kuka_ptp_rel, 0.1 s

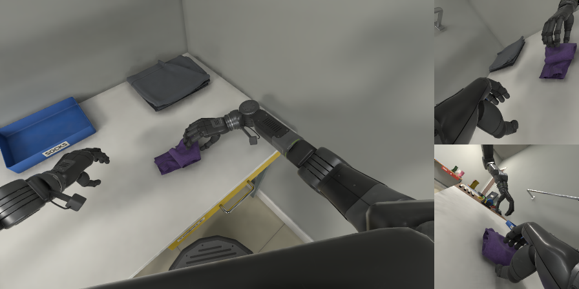R joints 40 16 -44 53 115 -74 -98, 459 -4 833, -9 61 -78, -11 78 62, 47, tips 15 16 124, 21 78 125, 4 78 125, -12 78 122, -27 80 109. L joints 0 75 -31 125 20 -31 50, 386 285 887, 24 -9 -97, -91 32 -26, 48, tips 15 -15 125, 21 -79 125, 4 -78 125, -13 -79 121, -27 -81 109. Torso joints 354. Base. Head -10 56. Camera 64 -10 1433, 54 -10 -83, -17 -99 0

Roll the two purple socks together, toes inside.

R: PTP_REL {A1 -0.03, A2 -0.10, A3 -0.04, A4 -0.02, A5 -0.05, A6 0.10, A7 0.00}
R: GRIP(45.5)
R: SET_thumb({thumb_x 0.0, thumb_y 2.0, thumb_z 0.0})
R: SET_index({index_x -0.1, index_y -1.6, index_z -0.3})
R: SET_middle({middle_x 0.1, middle_y -1.6, middle_z 0.0})
R: SET_ring({ring_x -0.1, ring_y -1.6, ring_z -0.1})
R: SET_little({little_x 0.0, little_y -1.6, little_z 0.0})
